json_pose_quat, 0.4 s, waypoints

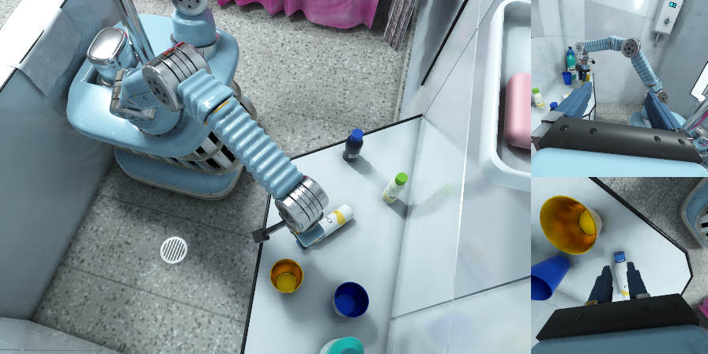R 564 -428 113, 3 4 -100, -77 64 0, 28. L 404 109 367, -17 -98 -7, -99 17 0, 94. Camera 585 -676 955, -15 39 -91, 96 29 -3
{"right": {"position": [0.564, -0.428, 0.113], "rotation": [0.023, -0.427, 0.904, 0.011], "gripper": 0.028}, "left": {"position": [0.404, 0.109, 0.367], "rotation": [0.523, 0.472, -0.558, 0.439], "gripper": 0.094}}

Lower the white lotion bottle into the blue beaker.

{"right": {"position": [0.569, -0.426, 0.020], "rotation": [0.023, -0.426, 0.904, 0.011], "gripper": 0.053}}
